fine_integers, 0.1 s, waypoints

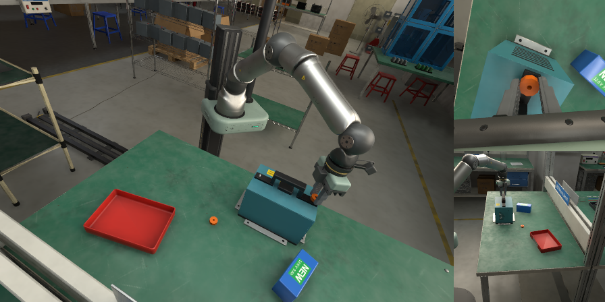R 687 10 177, 0 0 -100, 93 -36 0, 25. Base. Camera 949 -491 662, -67 39 -63, 37 91 17
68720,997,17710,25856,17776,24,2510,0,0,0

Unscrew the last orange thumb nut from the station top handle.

68645,811,17910,18451,25390,44,0,-6,20,-4
